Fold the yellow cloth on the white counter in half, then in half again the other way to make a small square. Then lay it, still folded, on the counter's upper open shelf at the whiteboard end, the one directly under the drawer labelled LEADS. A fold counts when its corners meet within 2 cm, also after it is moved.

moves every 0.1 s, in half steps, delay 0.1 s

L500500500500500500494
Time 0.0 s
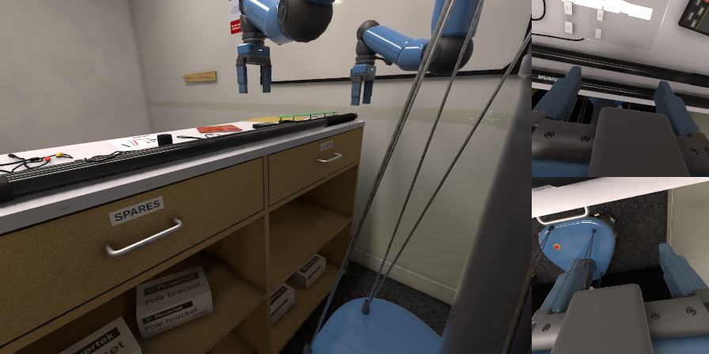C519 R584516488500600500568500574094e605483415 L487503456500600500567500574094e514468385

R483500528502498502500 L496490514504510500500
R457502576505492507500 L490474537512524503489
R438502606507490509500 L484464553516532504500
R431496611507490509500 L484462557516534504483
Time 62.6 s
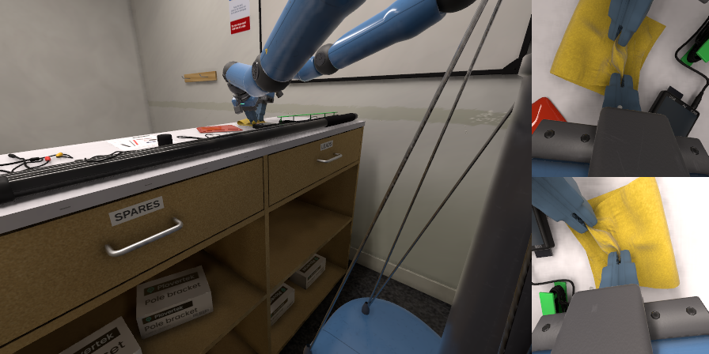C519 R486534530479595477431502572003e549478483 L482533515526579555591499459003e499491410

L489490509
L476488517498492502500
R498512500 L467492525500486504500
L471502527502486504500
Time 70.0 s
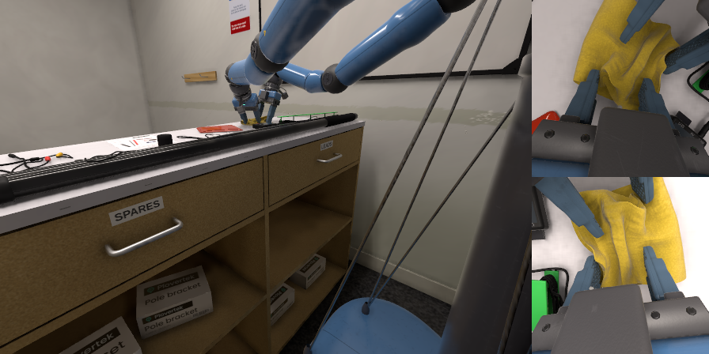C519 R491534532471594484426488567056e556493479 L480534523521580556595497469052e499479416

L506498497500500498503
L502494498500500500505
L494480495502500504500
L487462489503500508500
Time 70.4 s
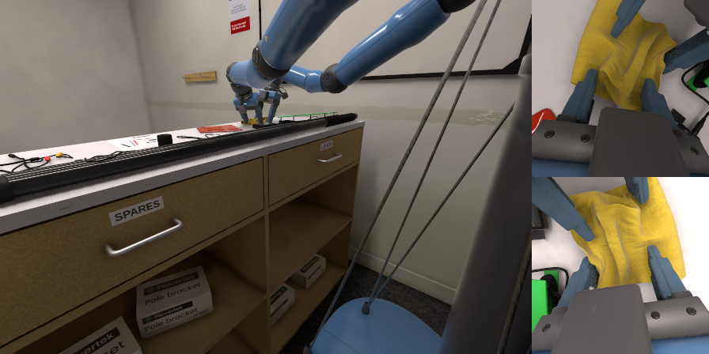C519 R491534532471594484426488566066e556493479 L482533522521580556595497469057e500483415

L470444477505500511500
L463442470503500510500
L478466479501500506500
hold
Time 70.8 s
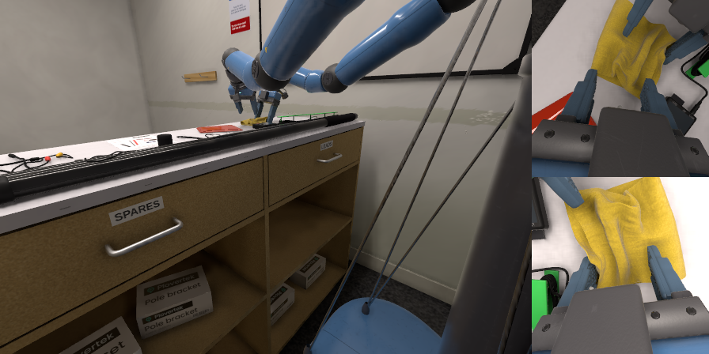C519 R491534532471594484426488566066e556493479 L476522517515580558595505469057e499490411

L500500502
hold
R500500500
R502490496
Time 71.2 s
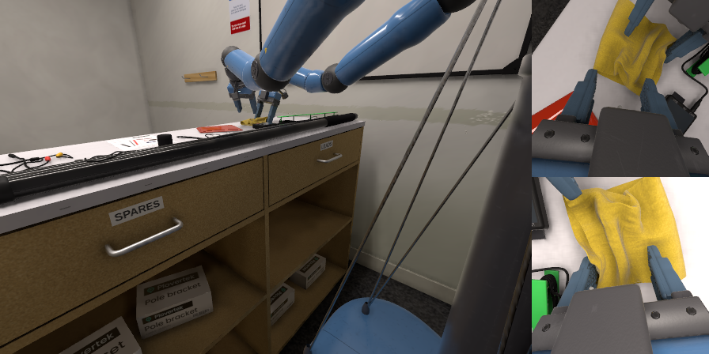C519 R491534532471594484426489566066e556493479 L476522517515580558595505469057e499490411

R504476496498500498500
R502468504494500495500
R497470508495500493500
R498482504
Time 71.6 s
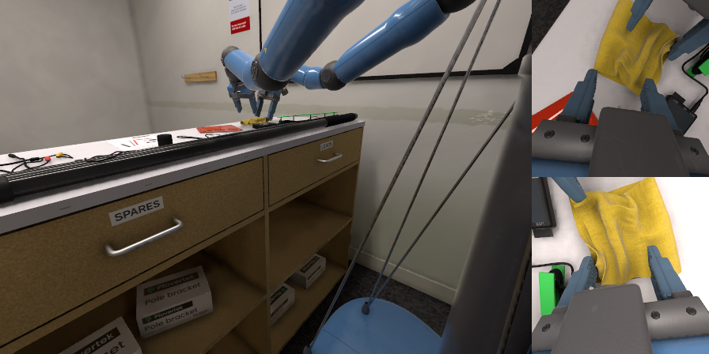C519 R491529533473595482426492567066e555491480 L475522517515580558595505469057e499490411

hold
R500500500
hold
R500500502500502500492 L502500500502502500505
R497502508498512496500 L511508509508510497500
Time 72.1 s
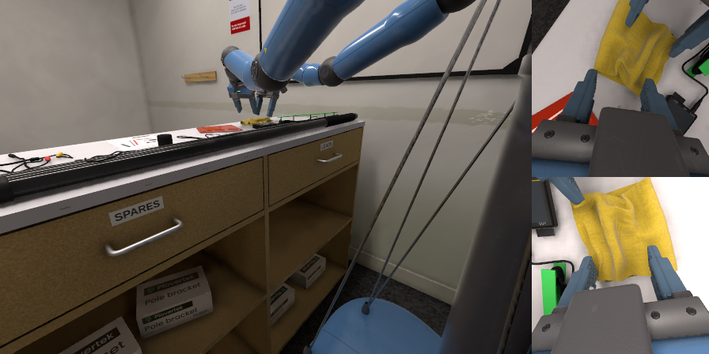C519 R491528533474595481426493567066e554487482 L476522517515580558595505469057e499490411

R496508514497522494490 L520518520513518495507
R497514512497516494500 L523530527507514493500
R499518508496506496500 L521538524501504492500
R500522502496500498500 L516538516497500494500
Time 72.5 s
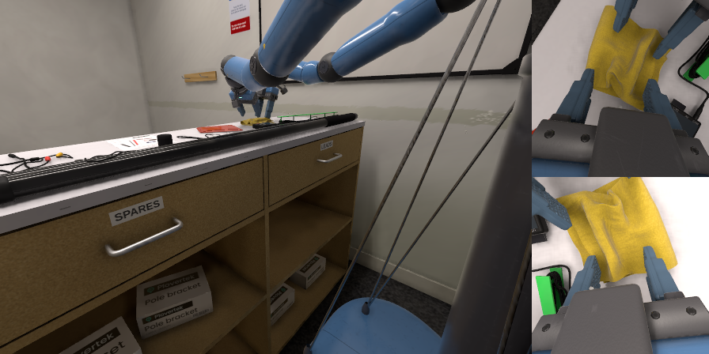C519 R490531535477595482433498575056e553484483 L479527521524576561592503460064e498488412

R502522498498500498500 L509532507497500494500
R502520496 L502524502
R502518498500500498511 L498518498500500500509
R502512502 L496510496500500500500
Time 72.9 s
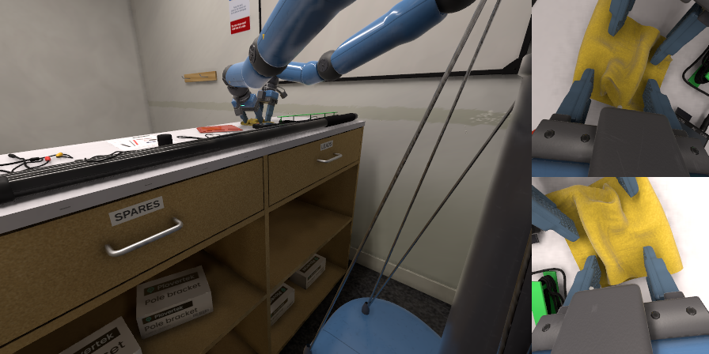C519 R491535535478596481434500575056e553482483 L481534523527576560592499460064e498481415

R500510504500500500524 L494506497500500500520
R499510508 L490506497
R499510508498500500517 L488506497498500500530
R499510508 L490506497
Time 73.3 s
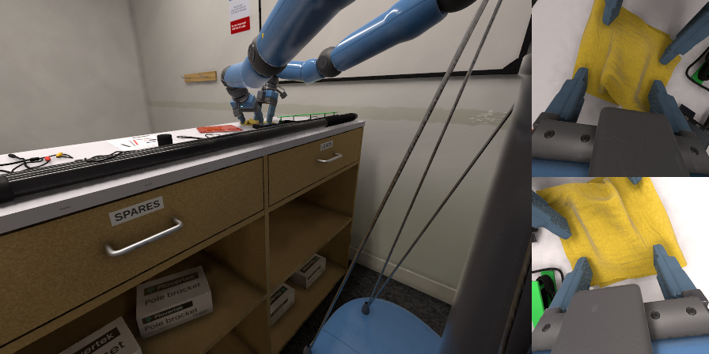C519 R490535536478596481434500575085e552480484 L480534522526575560592499461086e497481414

R499510508 L492506497
hold
hold
hold
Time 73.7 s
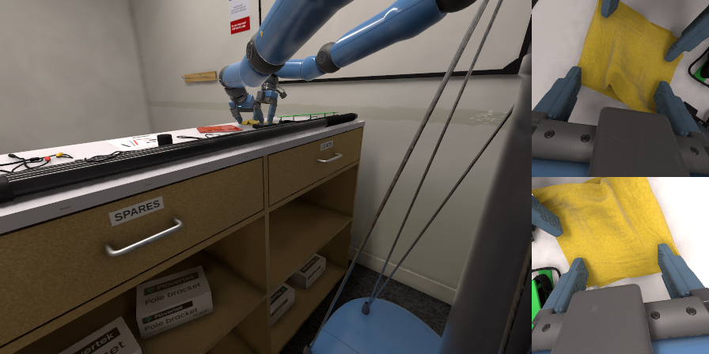C519 R490535537478595480434500575090e551476485 L479534521527575560592499461094e496480415

R500510504502500500500 L498500502504500515490
R502508504 L498496500509500527490
R505508507 L504498496508500521490
R507508511 L509504493505500511500
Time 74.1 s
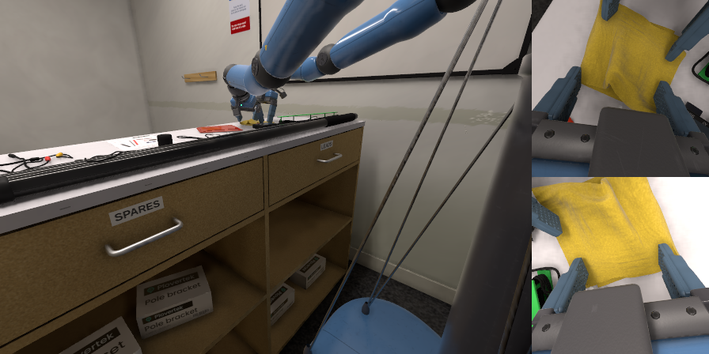C519 R490535537477595481433499575091e552478485 L479532521518575564592511461090e499489412

R509508513 L509506493501500506485
R511508511 L511508493498502502491
R509508509 L506510497495502493500
L504512498491500487512
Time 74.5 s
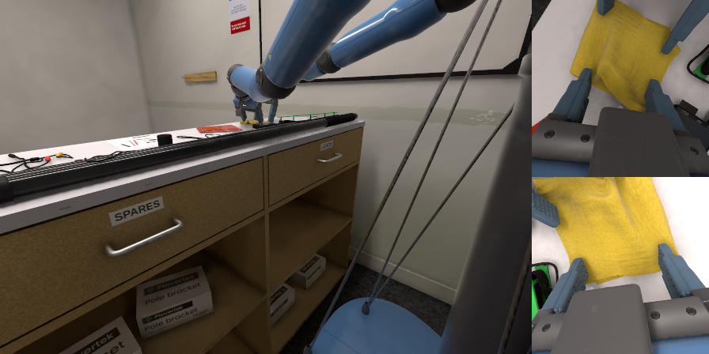C519 R491535539477595481434499575091e552476486 L481533520517574565591512461069e502495409

L502512500492500485500
R502508504502500500490 L500512500492502485524
R500504504508500505490 L496512502493502489500
R500500502513500509490 L492510503
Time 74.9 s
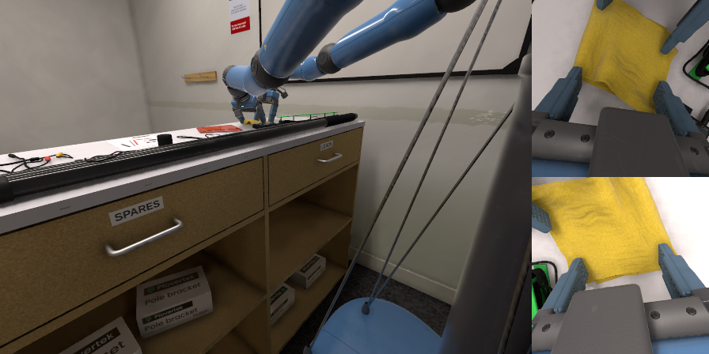C519 R492535539477595482434498575092e553477486 L481534520526575561592500461092e499488412

R505502494511498509500 L489506505
R507504489505498507490 L487504507500500502496
R509508487504500502490 L487494505500500504500
R509510487500500500490 L486476498501500508500
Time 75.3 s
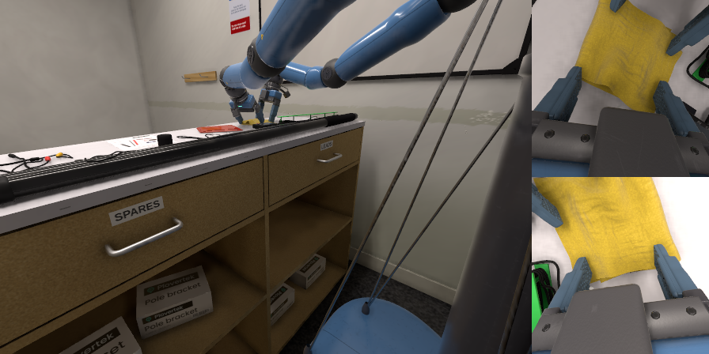C519 R493534538472595487434490574081e556489482 L479534521527575560592499460091e496482414

R507514491491500493480 L479450486505500511500
R502516496485500488500 L471434475505500511500
R500512500491500491500 L478456481503500506500
L490486495
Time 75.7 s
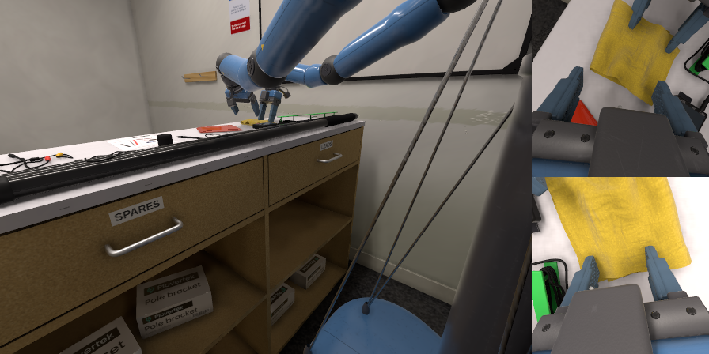C519 R494535536478596481434499575061e555486483 L474523518521575562592507461089e496488410

hold
hold
hold
hold
L500502504
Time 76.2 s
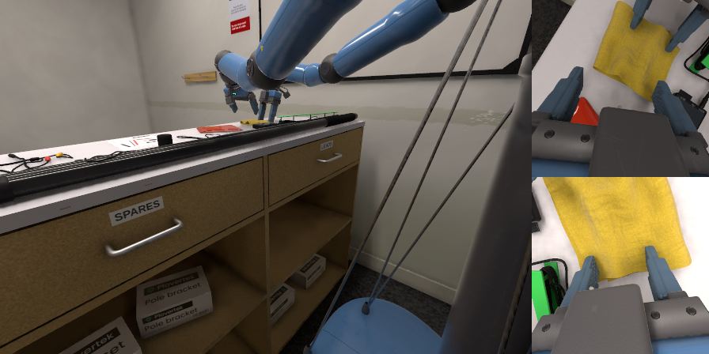C519 R494535536478596481434499575061e554485483 L474522517521575563592507461089e496489410

hold
hold
hold
R498506500498500500512 L499504510501492506465
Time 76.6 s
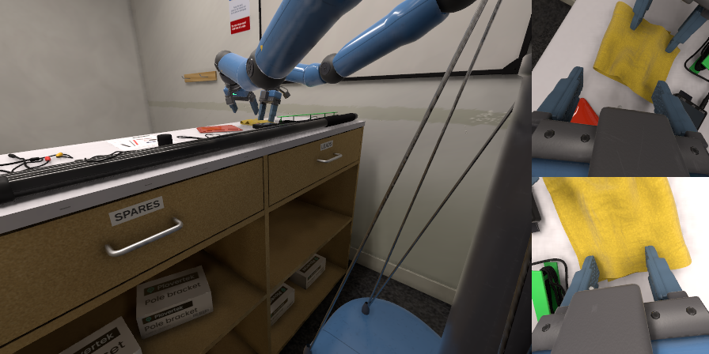C519 R494535536478596481434499575061e555485483 L474522518521575563592507461089e496489410

R496502500500500502524 L498504518503484510460
R496498500 L500504522503482510460
R496494500 L497506524503482510460
R495494493502502502500 L496516534504490515500
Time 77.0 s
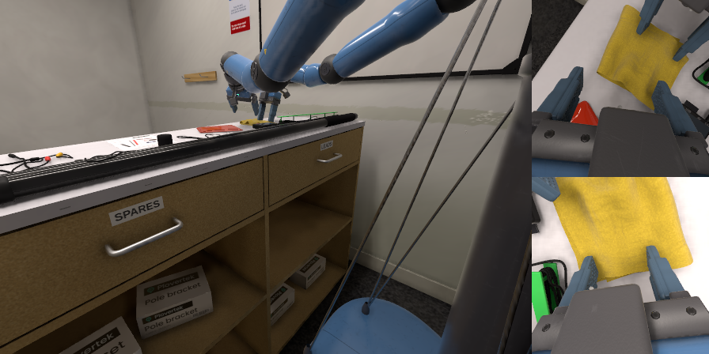C519 R494535536477596481434499575071e555485483 L474523521511575565594513469089e499491410

R495494487504506502500 L493528542506496517460
R497500488 L496534536504500515460
R500506496500502500500 L500536522503500510460
R500510500 L501532510501500506460
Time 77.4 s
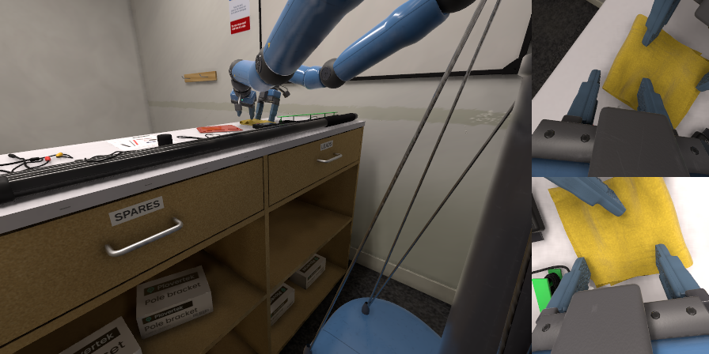C519 R493534534476596483436497577085e555489481 L472529529500574568594523474049e501486414

R500510500 L502526502500500502466
R504510500500492500500 L500514500
R506508503500486500500
R508508505500484500500
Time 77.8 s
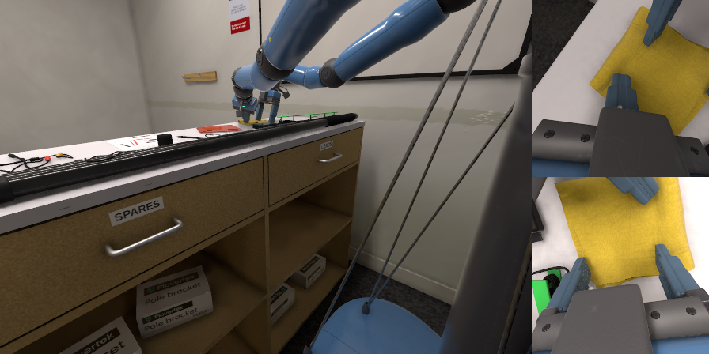C519 R493535534476596483434497575084e555488482 L473534530498573568593526474000e502483416

R508510505500482500500 L498504500500500500500
R508508505500482500500
R508508505502484500500
R506508505502490500500
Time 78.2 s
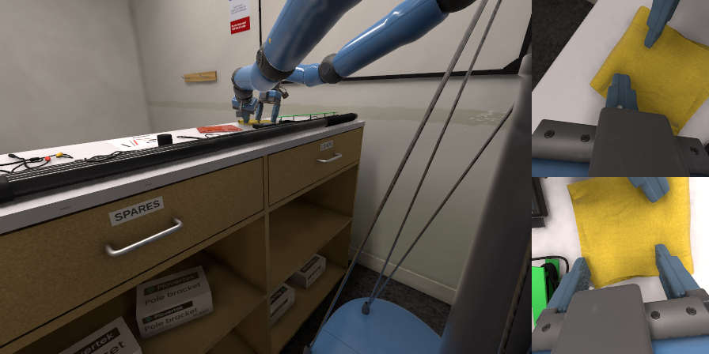C519 R494535535478595479426498567084e554485483 L473534530498573569593526475000e502484415

hold
hold
L500490498498500498500
L505478490496500496500
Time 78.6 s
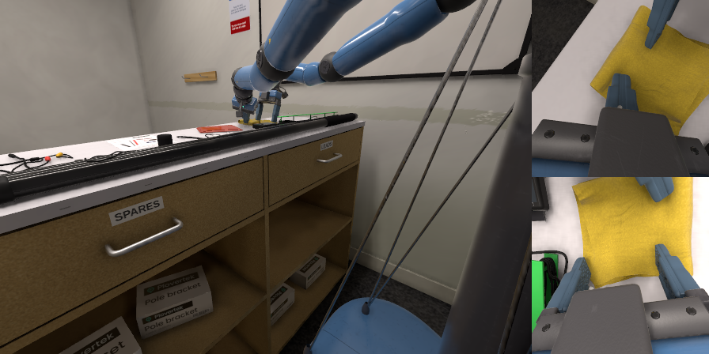C519 R494535535479595479423497564084e554484484 L473534530499573569593526475000e502484415

L523470472491508489500
L541474454484516482500
L541484456482518484500
L534498467483518488500
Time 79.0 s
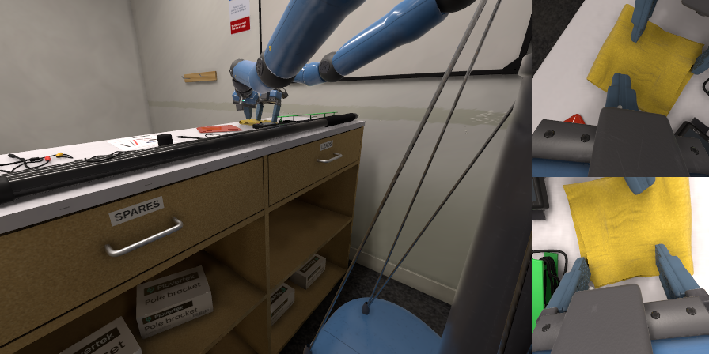C519 R494535535479596479423498564084e554484484 L477528524508577563593516468000e502489413

L529504475485516490500
L527504477487514491500
L516502486490510495500
hold
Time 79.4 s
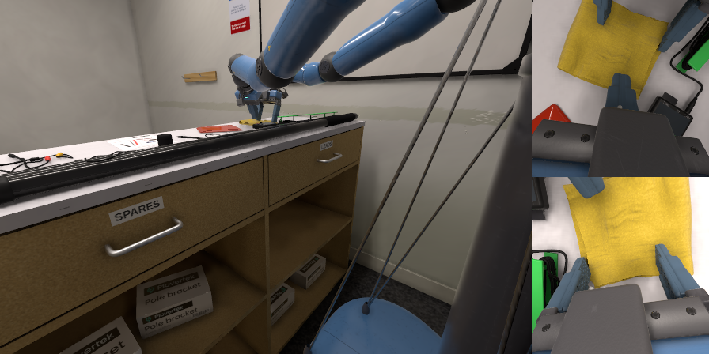C519 R494535535479596479423498564084e554484484 L484528517521582553590505456000e501489413

hold
hold
R502508502504498504500 L485508508504498498500
R502506502505498507500 L472516515506494497500
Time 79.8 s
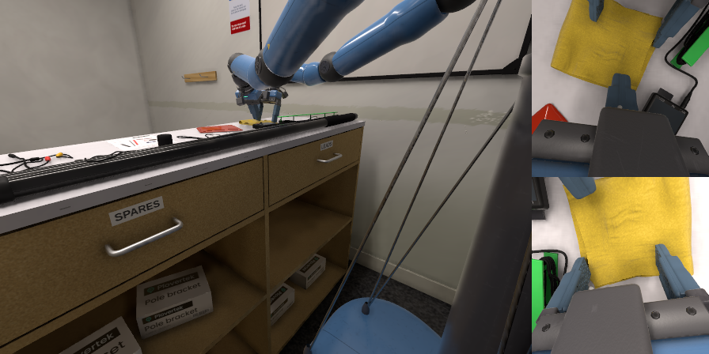C519 R494535535480596479423498564084e554484484 L485528517523583551589504454000e501488413

R502504502505500507500 L470522519509492495500
R500504500505500507500 L478524518509494495500
L487516511504496498500
hold
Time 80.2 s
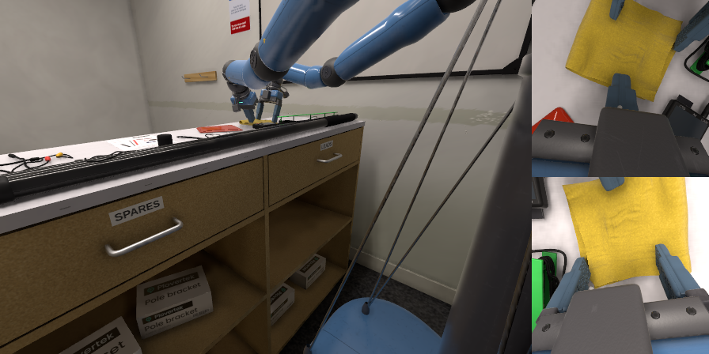C519 R495534535476595482423492563085e556489482 L479533520523579557591503458000e498484414

R500508500502500502500
hold
hold
L500506502
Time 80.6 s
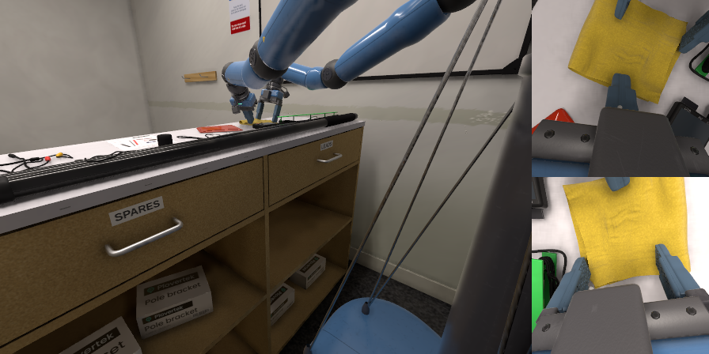C519 R495534535475595483423491563084e556490482 L479533520523579557591503459000e498483414

L500508502
L500506502
L498504500
L496504498
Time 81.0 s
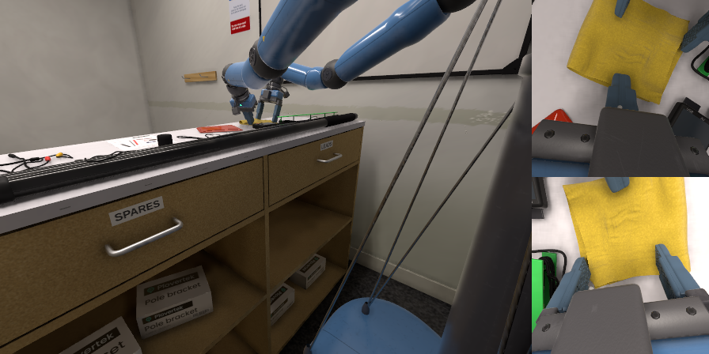C519 R495534535475595483423491563084e556490482 L479534520523579557591503459000e498483414

L494502495
L495500493
L495502493
hold
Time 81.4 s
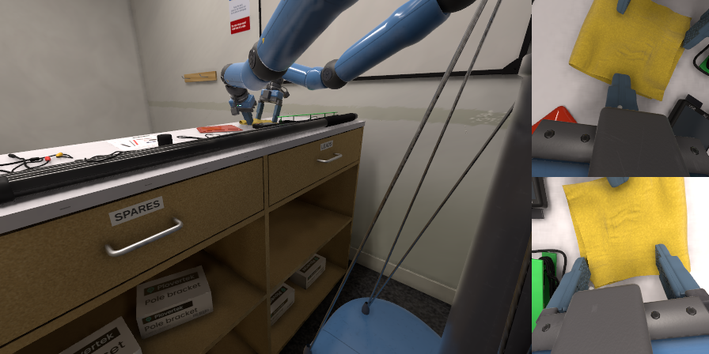C519 R495534535475595483423491563085e556490482 L478534519522579557591504459000e497485413

hold
hold
L501496506
L503492510
